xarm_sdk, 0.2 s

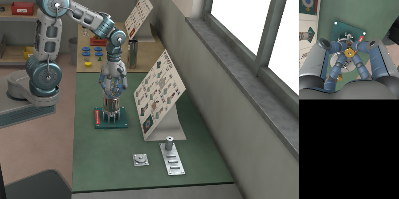R 373 -197 176, -1 0 -100, -60 80 1, 23, tips 0 -20 157, 21 0 158, 0 22 158, -20 0 158. Base. Camera -338 -1310 919, 55 66 -50, 80 -60 8
arm.set_servo_cartesian([372.9, -196.5, 175.6, 179.7, -0.2, -143.2])
arm.set_gripper_position(123)
arm.move_thumb(0.0, -20.4, 157.4)
arm.move_index(21.5, 0.0, 157.9)
arm.move_middle(0.0, 21.8, 158.0)
arm.move_ring(-20.4, 0.0, 157.8)
base.move(0.0, 0.0, 0.0)

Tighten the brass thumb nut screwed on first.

arm.set_servo_cartesian([373.2, -196.5, 175.7, 180.1, -0.4, -160.7])
arm.set_gripper_position(33)
arm.move_thumb(0.0, -16.2, 157.3)
arm.move_index(21.9, 0.0, 156.6)
arm.move_middle(0.0, 21.3, 157.8)
arm.move_ring(-16.7, 0.0, 157.7)
